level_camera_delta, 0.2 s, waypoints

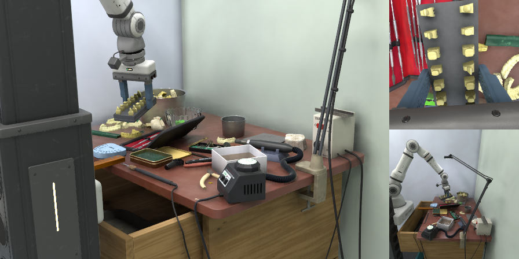R -165 362 1574, 4 99 16, -93 -2 37, 62. Base. Camera 469, -1 27 96, 100 2 0

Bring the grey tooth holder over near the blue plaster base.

R482503496491472498488 B500500500
